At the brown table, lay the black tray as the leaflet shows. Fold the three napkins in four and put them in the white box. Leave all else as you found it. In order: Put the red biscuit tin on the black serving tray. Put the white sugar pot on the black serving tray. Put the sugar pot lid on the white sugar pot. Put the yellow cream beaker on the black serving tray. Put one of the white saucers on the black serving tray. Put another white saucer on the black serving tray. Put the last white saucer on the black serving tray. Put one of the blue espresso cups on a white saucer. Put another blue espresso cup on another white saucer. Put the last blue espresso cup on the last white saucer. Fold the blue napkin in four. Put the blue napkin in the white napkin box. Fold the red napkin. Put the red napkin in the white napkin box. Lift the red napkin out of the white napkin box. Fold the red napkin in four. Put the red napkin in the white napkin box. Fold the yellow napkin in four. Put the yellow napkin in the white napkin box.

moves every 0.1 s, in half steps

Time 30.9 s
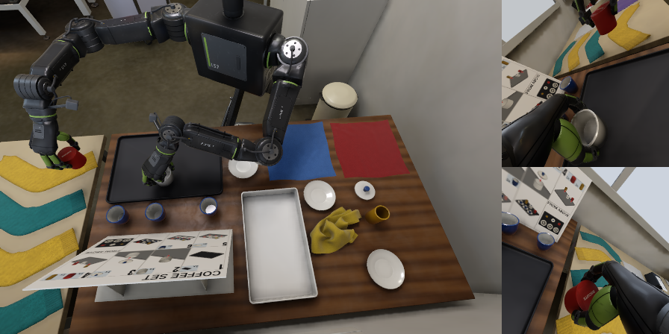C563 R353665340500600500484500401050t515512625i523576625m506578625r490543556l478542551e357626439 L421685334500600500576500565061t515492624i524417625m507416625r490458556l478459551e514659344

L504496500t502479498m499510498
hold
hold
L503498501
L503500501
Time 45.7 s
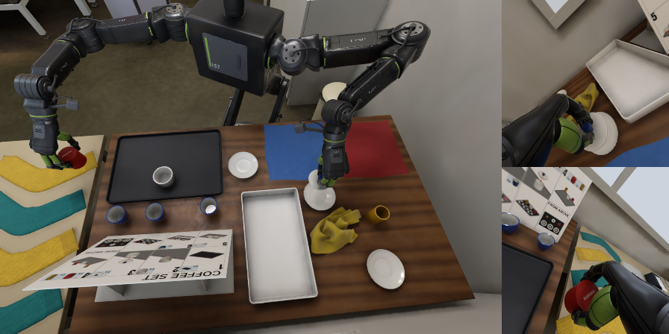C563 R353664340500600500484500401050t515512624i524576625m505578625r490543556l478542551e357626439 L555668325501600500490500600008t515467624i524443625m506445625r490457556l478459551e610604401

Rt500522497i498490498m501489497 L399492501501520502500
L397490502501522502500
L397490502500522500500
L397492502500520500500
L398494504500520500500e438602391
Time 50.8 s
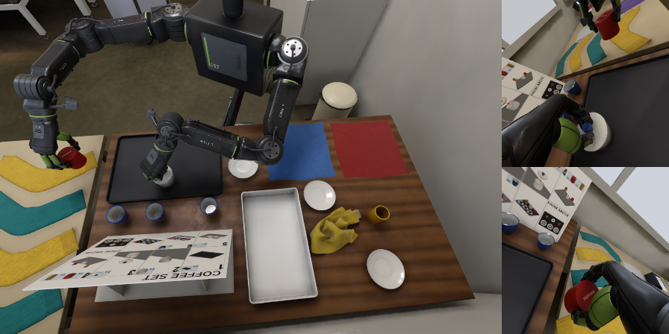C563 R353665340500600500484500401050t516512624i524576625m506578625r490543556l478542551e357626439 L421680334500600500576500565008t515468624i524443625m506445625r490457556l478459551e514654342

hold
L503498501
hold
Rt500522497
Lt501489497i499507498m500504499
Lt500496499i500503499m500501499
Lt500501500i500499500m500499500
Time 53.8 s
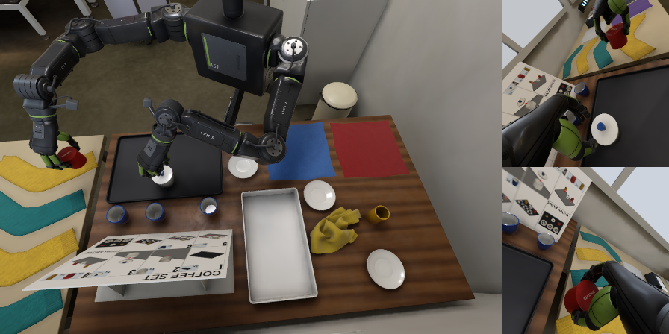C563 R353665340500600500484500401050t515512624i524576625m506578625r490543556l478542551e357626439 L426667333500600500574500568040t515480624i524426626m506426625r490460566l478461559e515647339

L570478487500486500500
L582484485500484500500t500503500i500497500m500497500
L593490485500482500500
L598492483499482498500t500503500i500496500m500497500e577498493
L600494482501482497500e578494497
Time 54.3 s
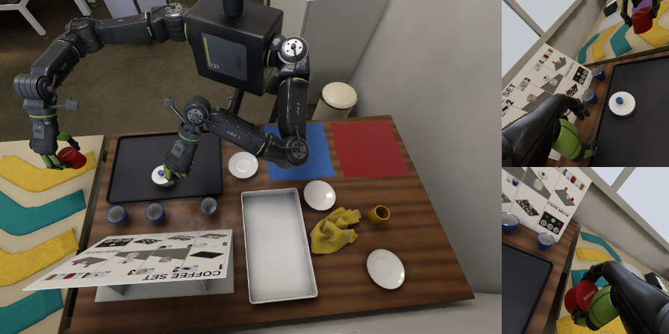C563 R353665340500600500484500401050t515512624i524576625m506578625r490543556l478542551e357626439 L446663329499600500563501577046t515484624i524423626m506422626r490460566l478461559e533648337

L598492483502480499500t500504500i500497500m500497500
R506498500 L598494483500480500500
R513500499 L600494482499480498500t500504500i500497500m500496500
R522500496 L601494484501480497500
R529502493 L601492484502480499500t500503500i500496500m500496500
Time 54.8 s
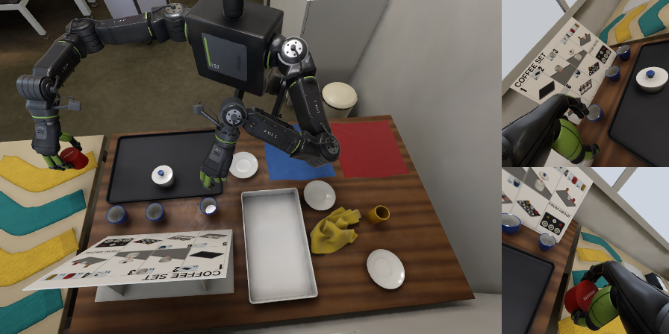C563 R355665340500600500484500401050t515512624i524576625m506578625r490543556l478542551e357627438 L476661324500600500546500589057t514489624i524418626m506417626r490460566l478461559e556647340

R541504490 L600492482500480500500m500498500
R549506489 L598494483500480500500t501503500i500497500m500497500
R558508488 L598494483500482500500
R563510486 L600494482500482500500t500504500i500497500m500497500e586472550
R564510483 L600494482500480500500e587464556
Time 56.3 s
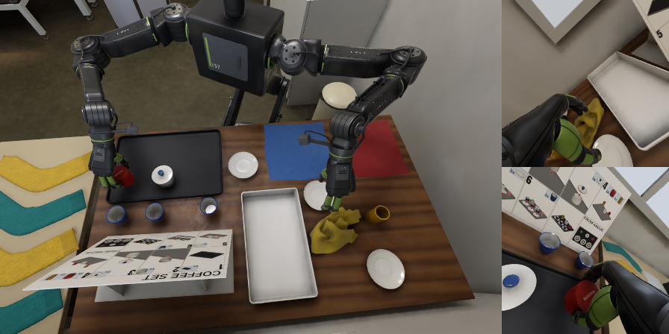C563 R390680330500600500484500401050t515512624i524576625m506578625r490543556l478542551e363633424 L559661309499600500494500600073t515497624i524409626m507409625r490460566l478461559e609612390

R499528503 L597502485499484498500t500501500i500498500m500499500
R499522503 L599502484500484500500m500499500
R497516503 L597502485500482500500t500501500m500499500
R498510501 L596500486499482498500t500501500m500499500
R498506501 L595502484499484498500t500501500m500499500
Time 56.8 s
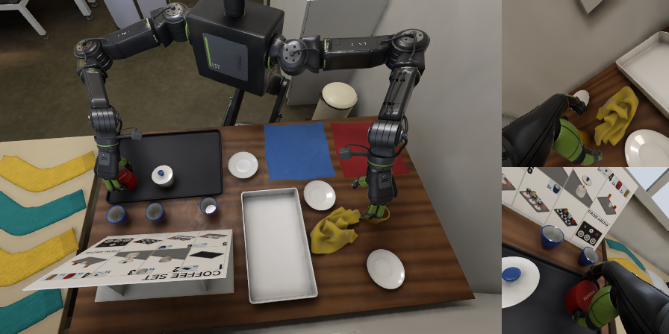C563 R390686330500600500484500401050t515512624i524576625m506578625r490543556l478542551e363635424 L586662304500600500478500597075t515498624i524408626m507408625r490460566l478461559e610606398

L587506485499484498500
L577510489500486500500
L563514490500490500500
L547520494499492498500t500501500i500499500m500499500
L531524496499494498500
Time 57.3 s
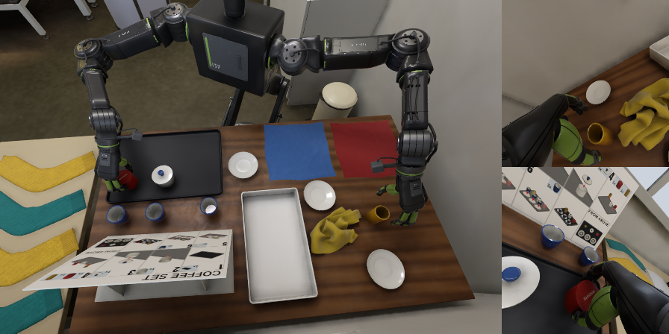C563 R390686330500600500484500401050t515512624i524576625m506578625r490543556l478542551e363635424 L606666300500600501467499594077t515499624i524407626m507407625r490460566l478461559e610607398

L516524498497496499500
L506522500
L501516502
L499512503
L499506503500500500500
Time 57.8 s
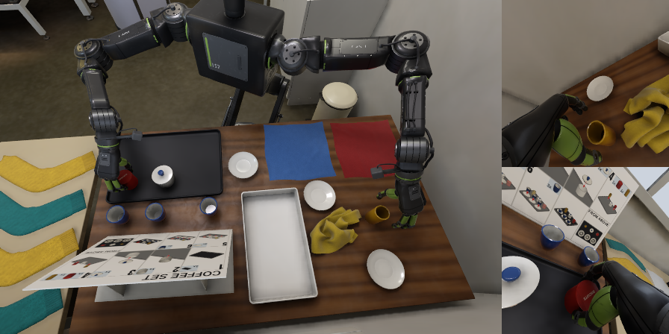C563 R390686330500600500484500401050t515512624i524576625m506578625r490543556l478542551e363635424 L609672299500600500465500594078t515500624i524407626m507407625r490460566l478461559e610608397

L499502503
hold
hold
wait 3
R497498503 L497496503
L495496504
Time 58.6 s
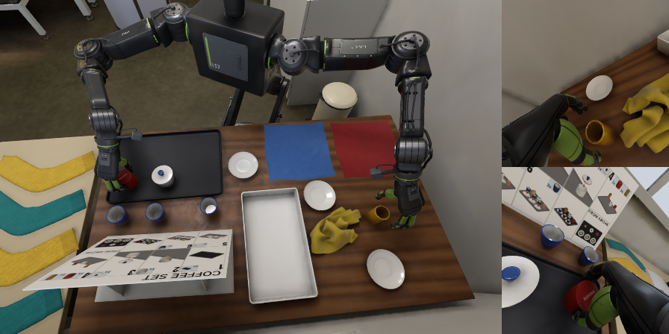C563 R390686330500600500484500401050t515512624i524576625m506578625r490543556l478542551e363635424 L609673300500600500465500594078t515500624i524407626m507407625r490460566l478461559e610608397

hold
hold
hold
L501500502
R499500503 L499504503t500499500i500498500
R499502503 L499510503t500494501i500501500m500503500r500500499
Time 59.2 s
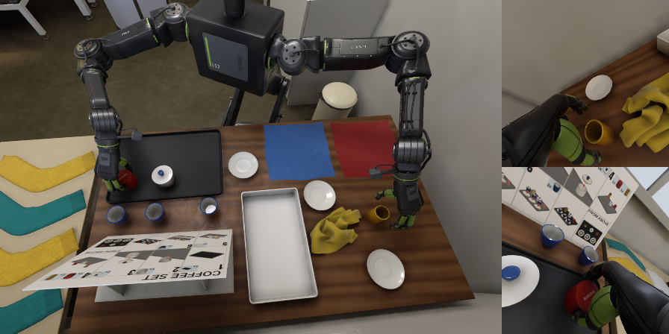C563 R390687330500600500484500401050t515512624i524576625m506578625r490543556l478542551e363635425 L608674300500600500465500594078t515499624i524406626m507407625r490460566l478461559e610608397

R499504503 L499514503t500498500i500503500r500501500
R499506503 L499518503t500495500i500501500r500500499
R500508504 L498522501t500500499i500502500m500502500r500500501
R500508504 L499524503t500498500i500501500m500502500r500499500
R499506503 L499522503t500492500i500505500m500506499r500499498l501499498
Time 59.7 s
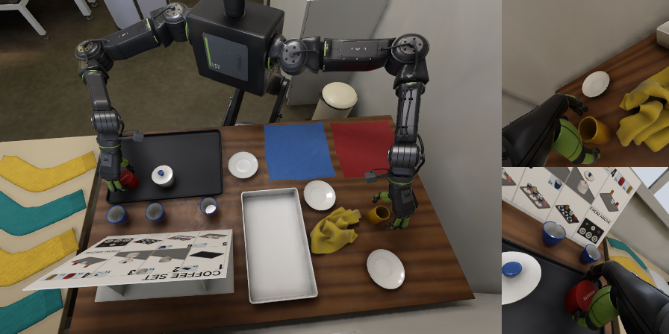C563 R390689331500600500484500401050t515512624i524576625m506578625r490543556l478542551e363636425 L608680300500600500465500594069t515494624i524409626m507411625r490460566l478461559e610609395

R499502503 L499520503t500498500i500499500m500501500r499500500l501500500
R499500503 L499516503t500495500i500501500m500503500r500500499l500500499
L499510503t500504500i500501500m500498501r500500501l500500501
L498504501t500504500m500499500r500500501
L500500500m500498500
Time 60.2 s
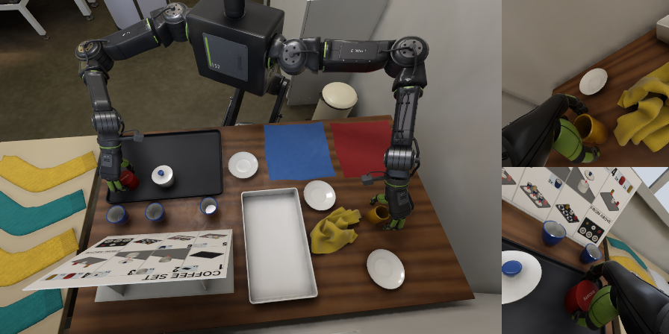C563 R390689331500600500484500401050t515512624i524576625m506578625r490543556l478542551e363637425 L608684300500600500465500594067t515494624i524412626m507412626r490460566l479461559e610610394

hold
L499498503
hold
Rt501517498i499493499m500492498 Lt500495500i500503500m500505500
Rt500506500i500498500m500497500
Rt500499500i500501500m500501500 Lt500495500i500503500m500505500
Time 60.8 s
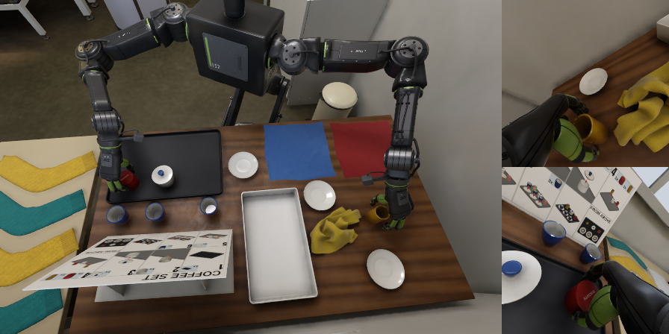C563 R390689331500600500484500401051t515511624i524577625m506579625r490543556l478542551e363637425 L608685300500600500465500594060t515490624i524414626m507416625r490460566l479461559e610610394

Rt500497500i500503500m500503500 Lt500496500i500503500m500505500
R499500503t500495500i500505500m500505500 Lt500496500i500503500m500505500
Rt500487500i499516500m500514500r500498504l500499501 Lt500496500i500504500m500505500
Rt500491500i500513500m500511500l500498505 Lt500496500i500504500m500505500
Rt500496500r500498507l500499504 Lt500496500i500504500m500505500
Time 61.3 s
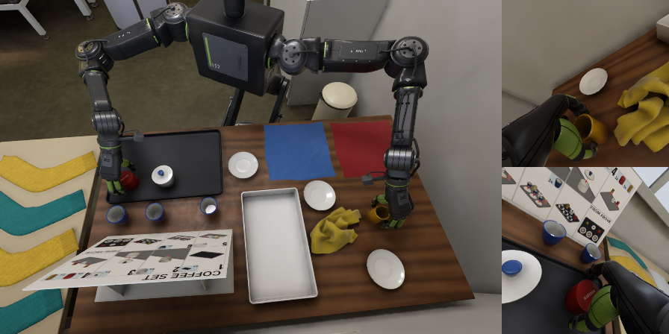C563 R390690331500600500484500401077t515500625i524592626m506592625r490541559l478540554e363637425 L608684300500600500465500594048t515485624i524420626m507424625r490460566l479461559e610610394

Rl500499503 Lt500496500i500505500m500505500
Rr500500504l500500502 Lt500501500i500506500m500505500
Rr500500502 Li500506500m500500499
Rr500500502l501500502 Li500506500
Rr500500502 Li500507500m500499500
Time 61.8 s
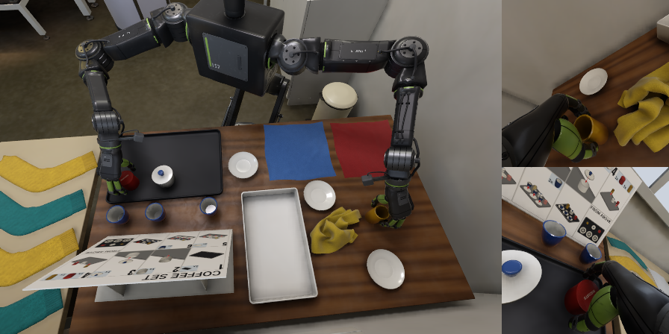C563 R390690331500600500484500401077t515501625i524593625m506592625r490540565l478540558e363637425 L608684300500600500465500594044t515486625i524427626m507426625r490460566l479461559e610610394

Rl500500502 Lt500496500i500503499m500502500
Lt501488498i499504498m500505499r500500498l500500498
Rl500500501 Lt502481497i499507498m499508498r500500497l501500497
Lt502481497i499509498m499507498r500500497
Rl501499501 Lt501482497i499511498m500509498r500500497l501499497
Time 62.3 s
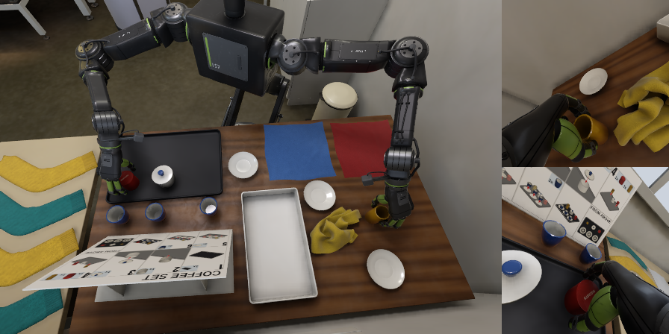C563 R390690331500600500484500401077t515501625i524593625m506592625r490540566l478540559e363637425 L608685300500600500465500594040t515483624i524428625m506427625r490460563l479461557e610610394

Lr500500497
Lr500500497l500500498
Lr500500497l500500498
L499496503
R499494503 L499492503r500499497l500499498
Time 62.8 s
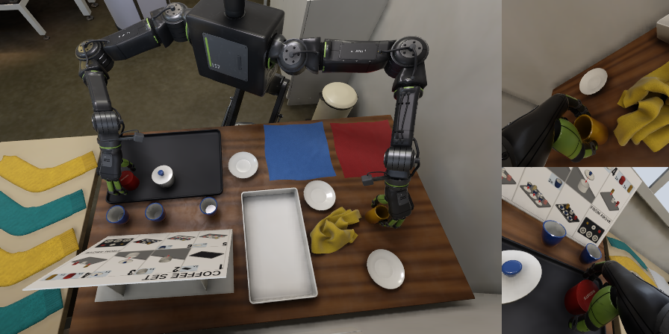C563 R390690331500600500484500401077t515501625i524593625m506592625r490540566l479539560e363637425 L608685300500600500465500594040t515483624i524428625m507428625r490460559l479460553e610610394

R499490503 L499488503
R499484503 L499480503
R499478503 L499472503r500499499l500499499
R499470503 L499462503
R499464503 L498454501
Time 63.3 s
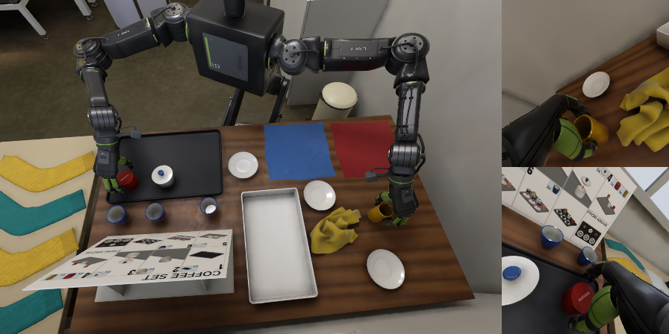C563 R390684331500600500484500401077t515501625i524593625m506592625r490540566l479539560e363635425 L608678300500600500465500594040t515483624i524428625m507428625r490458557l478458551e610608396

R501458502 L498448501r500499499
R499456503m500501500 L499446503
R498454505 L493448503
R495454509t500497500i500503500m500503500 L484452504500502500500
R493456514 L471458509500506500500e501500508
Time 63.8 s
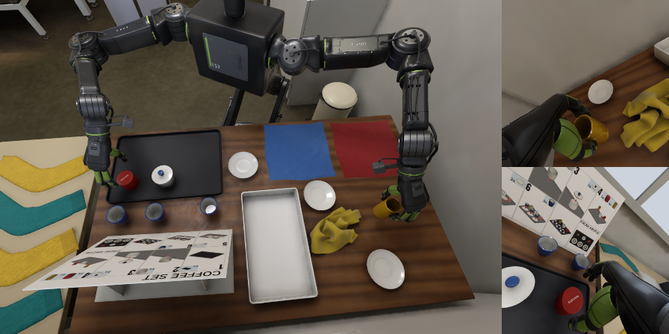C563 R389672332500600500484500401080t515499625i524594625m506594625r490540566l479539560e362630426 L606665300500600500466500594040t515483624i524428625m507428625r490457556l478458551e610606398

R489462521t500494500i500506500m500506500 L456466513500508500500
R486464529 L440474517500510500500
R485466532t500495500i500505500m500506500 L428480520500512500500
R483472533t500496499i500504500m500505500 L414486521500514500500
R483476533t500495499i500505499m500505500 L404492523500516500500
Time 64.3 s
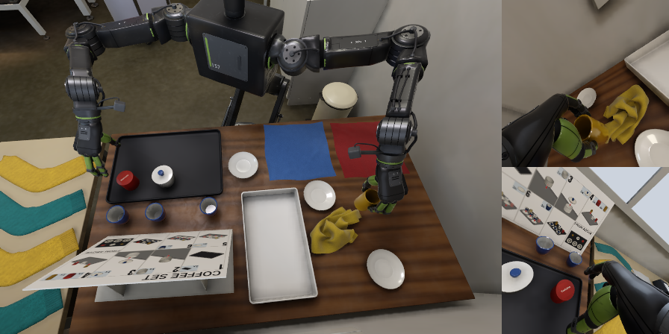C563 R386664339500600499484499401095t515492624i524602625m506602625r490540566l479539560e359626432 L589660304500600500475500597040t515483624i524428625m507428625r490457556l478458551e610605400

R486482529 L400496524501518502500
R489484521t500497499m500503500 L400496524501518502500
R493488516i500502499 L403494526500516500500
R495492510 L400494524500516500500
R496496506 L400494524501518502500
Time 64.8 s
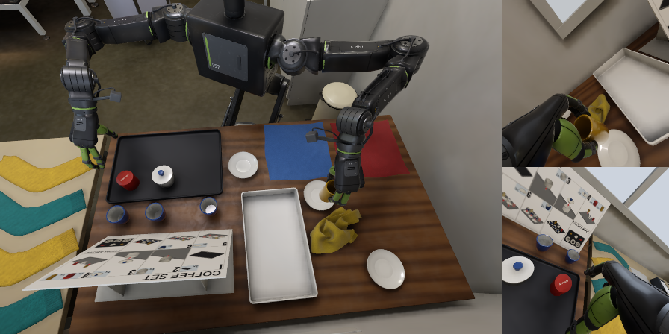C563 R383660344500600500484500401096t515488623i524602626m506606625r490540566l479539560e358625437 L559659311500600500493500600040t515483624i524428625m507428625r490457556l478458551e610609394

Ri500504499 L402494524501518502500
L402494524500516500500
L401496526500518500500
L401496526500518500500
L402496524500518500500t503482497e449588408
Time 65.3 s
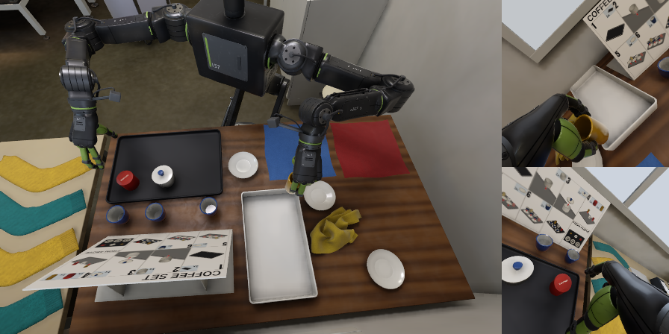C563 R383660344500600500484500401096t515488623i524605625m506606625r490540566l479539560e358625437 L532658318500600500510500600040t515483624i524428625m507428625r490457556l478458551e604625375

L400498524500518500500e434578408
Re501492497 L401500526500520500500
L401502526500520500500
L403502526500520500500
L401504528500522500500
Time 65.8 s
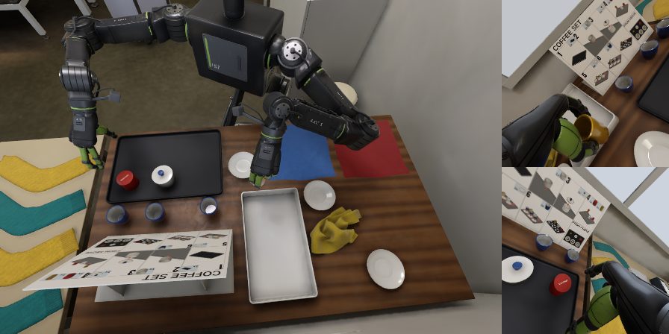C563 R383660344500600500484500401096t515488623i524605625m506606625r490540566l479539560e358625437 L504659324500600500529500596040t516484624i524428625m507428625r490457556l478458551e583643352

L403506527500522500500e417512449
L403508526501522502500e420502456
L403506526501522502500t500482497e418504461
L403508527500522500500e420494465
L405506527500522500500e422492471
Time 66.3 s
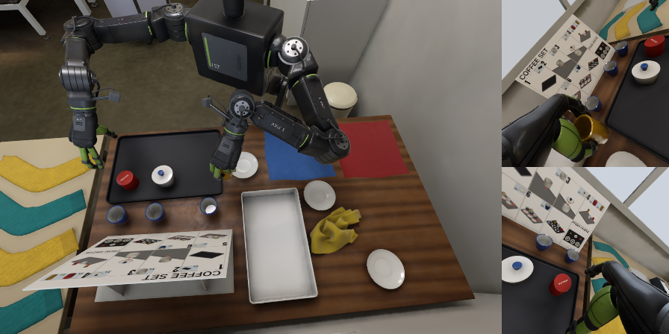C563 R383660344500600500484500401096t515488623i524605625m506606625r490540566l479539560e358624438 L477662331501600500548500588040t515484624i524428625m507428625r490457556l478458551e560644340

L411508524501522502500e425502480
L414510523501520502500
L428514520498516501500
L443518518499514503500
L460524514501510502500
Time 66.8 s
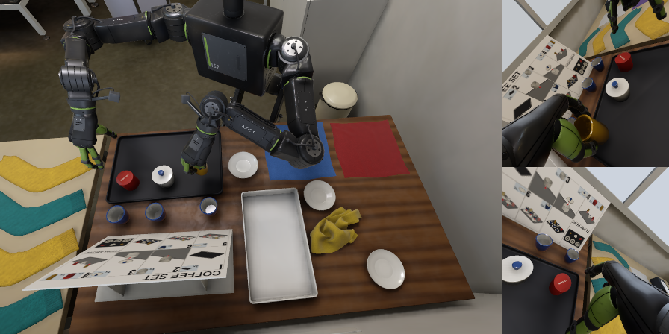C563 R383661344500600500484500401096t515488623i524605625m506606625r490540566l479539560e358624438 L456666336500600500562500579040t515484624i524429625m507428625r490457556l478458551e541646337

L473528508500506500500
L487532505
L497534503
L503532501
L503530501
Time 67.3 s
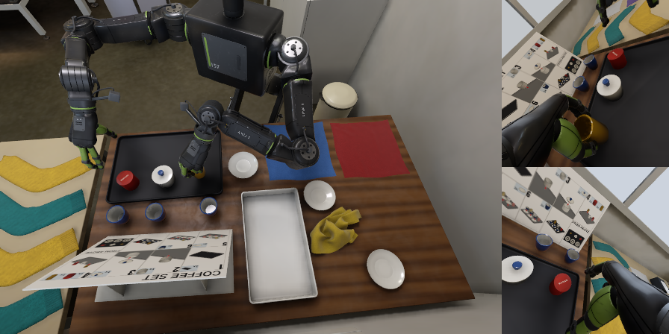C563 R383660344500600500484500401096t515488623i524605625m506606625r490540566l479539560e358624438 L453676337501600500563500578040t515484624i524429625m507428625r490457556l478458551e539651338

L503524501
L503518501
L503512501
L503506501
L503502501
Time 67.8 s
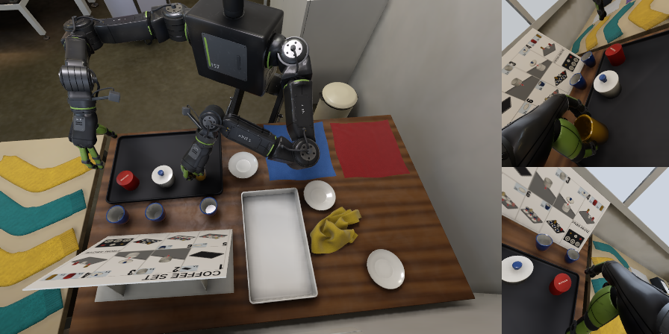C563 R383661344500600500484500401096t515488623i524605625m506606625r490540566l479539560e358624438 L453680337500600500563500578040t515484624i524429625m507428625r490457556l478458551e541654339

hold
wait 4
R504498500 L504496499
hold
L504498500
R503496501
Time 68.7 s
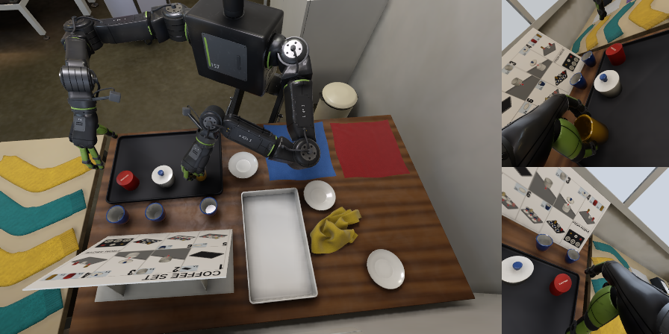C563 R383661344500600500484500401096t515488623i524605625m506606625r490540566l479539560e358624438 L454680337500600500563500578040t515484624i524429625m507428625r490457556l478458551e541654339

hold
hold
R503498501
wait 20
Lt502482497m500509497
hold
hold
hold
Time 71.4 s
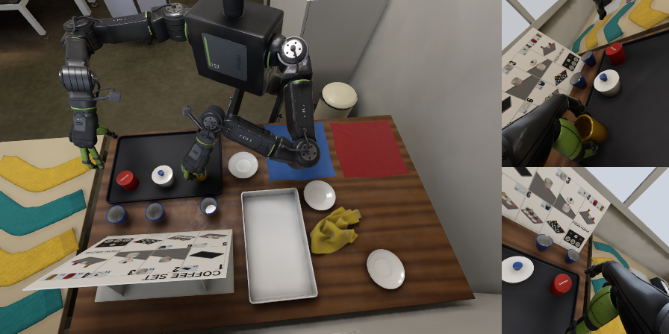C563 R383660344500600500484500401096t515488623i524605625m506606625r490540566l479539560e358624437 L454681337500600500563500578040t516484624i524429625m507428625r490457556l478458551e541654339

hold
L501500502
L501502502
L503504501
L502506499
L502506499
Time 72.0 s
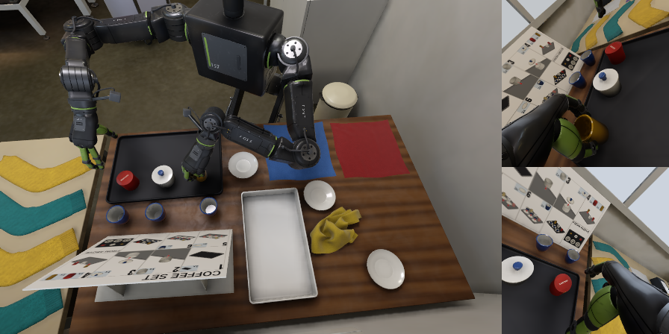C563 R383660344500600500484500401096t515488623i524605625m506606625r490540566l479539560e358624437 L454682337500600500563500578040t516484624i524429625m507428625r490457556l478458551e541655339

L503504501
L503504501
hold
L503500501
L503500501
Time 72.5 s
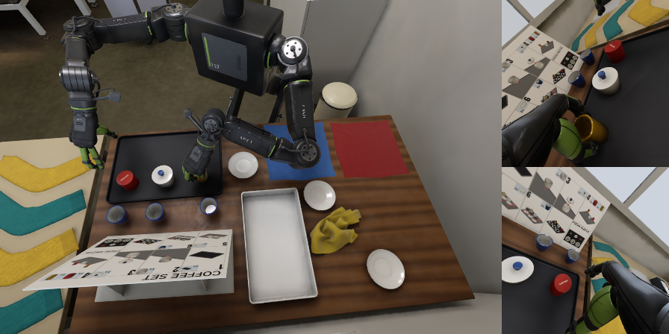C563 R383660344500600500484500401096t515488623i524605625m506606625r490540566l479539560e358624437 L454683337500600500563500578040t516484624i524429625m507428625r490457556l478458551e542656340

hold
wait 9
Lt501486498i499507499m499507498
Lt500495500i499502500m500502500
Lt500501500i500499500m500499500
Lt500503500i500497500m500497500
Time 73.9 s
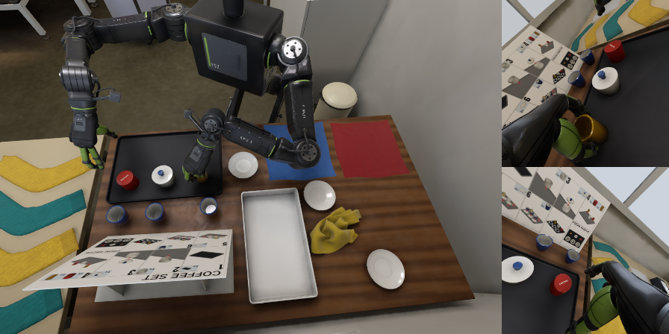C563 R383660344500600500484500401096t515488623i524605625m506606625r490540566l479539560e358624437 L454683337500600500563500578043t516485625i524427626m507427625r490457556l478458551e542656340

Lt500505500i500495500m500495500
Lt500514500i500483500m500483500r500500503l501502502
Lt500509500i500486500m500486500r500501504l501503503
Lt500504500m500492500r500502507l500502505
Li500499500r500500504
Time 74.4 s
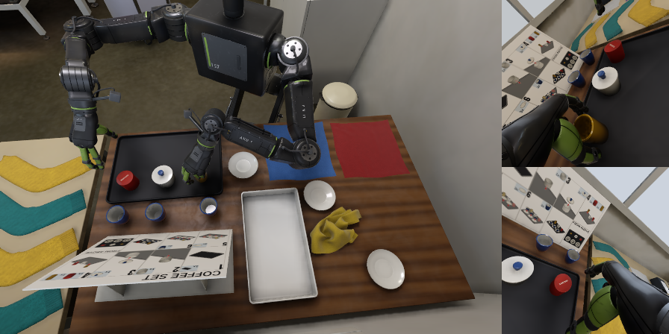C563 R383660344500600500484500401096t515488623i524605625m506606625r490540566l479539560e358624437 L454684337500600500563500578069t516496625i524411626m507412625r490459562l478461555e542656340

Lr500500503l500500503
Lr500500502
Ll501500502
Lr500500502
Lr500500502l500500502
Lr500501501
L501496502l500500501
L501492502
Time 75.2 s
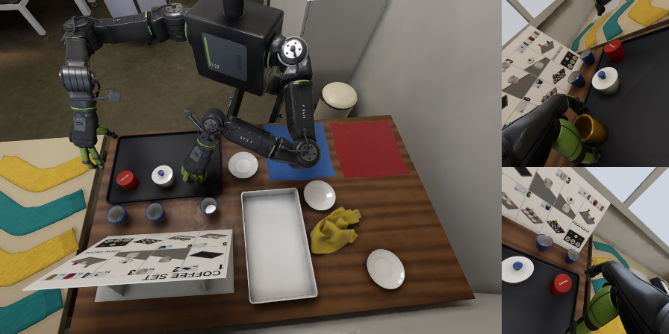C563 R383660344500600500484500401096t515488623i524605625m506606625r490540566l479539560e358624437 L454683337500600500563500578068t515495625i524412626m507412625r490460566l478461560e542656340

L500486500
L502476499
L503466501t500498500i500499500m500501500
L503456501t499500500m500499500e496474489
L506452500t500501500i500498500m500499500
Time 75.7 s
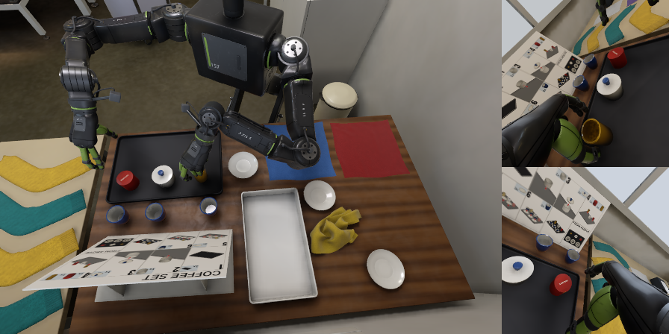C563 R383660344500600500484500401096t515488623i524605625m506606625r490540566l479539560e358624437 L454676337500600500563500578068t515494625i524411626m507412625r490460566l479461560e540652338

L514452497t500502500
L519454495t500507500i500493500m500493500
L528456489t500509500i500492500m500490500
L535462486t500508500i500493500m500491500
L537468485t500509499i499494500m499491500
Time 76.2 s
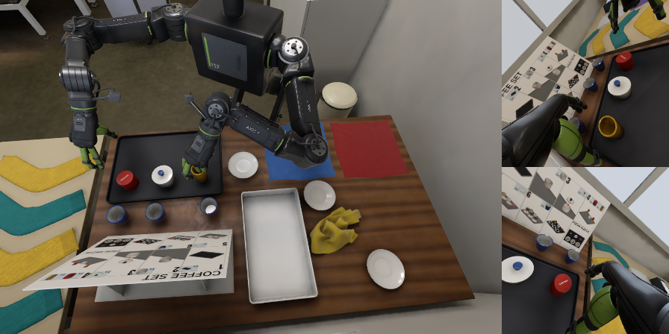C563 R383660344500600500484500401096t515488623i524605625m506606625r490540566l479539560e358624437 L459664334500600500563500578087t515504625i524402626m507402626r490460566l479461560e544645337

L532474489t500508498i499492498m499492499
L521482494
L514488497m500497500
hold
hold
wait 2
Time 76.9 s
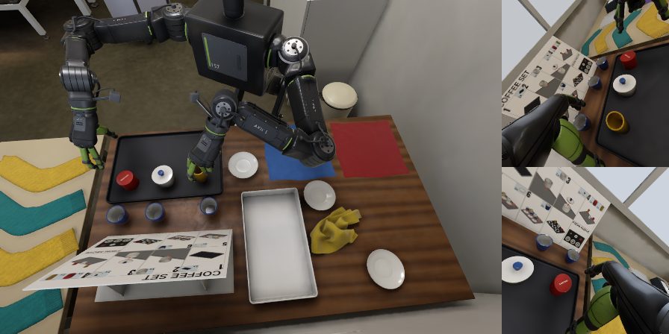C563 R383660344500600500484500401096t515488623i524605625m506606625r490540566l479539560e358624437 L465660332500600500563500578096t515512623i523394624m506394625r490460566l479461560e549643337

Lt500503499i500497499m500499499r500500501
Lt500510496i499489494m500492496r499499513l500500502
Lt498517491i498482488m499488492r497481538l499495527
Lt500519487i498482487m498481487r494440546l495464545
Lt498513489i499487489m498487490r496413522l490422525
Lt500507492m499489491r500432499l492424497
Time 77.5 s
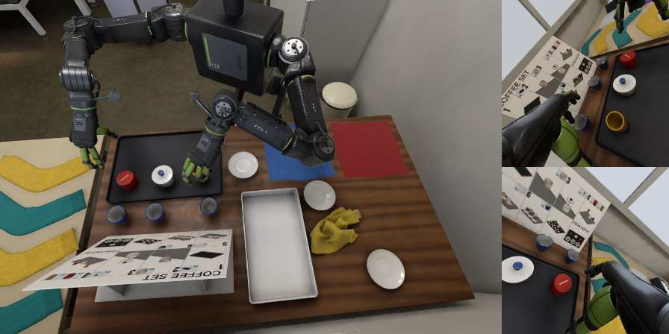C563 R383660344500600500484500401096t515488623i524605625m506606625r490540566l479539560e358624437 L465660332500600500563500578096t514533610i521373610m504375613r485403617l475423605e549643337

Lt501503496i500497497
Lr502490494l499484486
hold
hold
Rt500496499i499506498m500502499r500500502
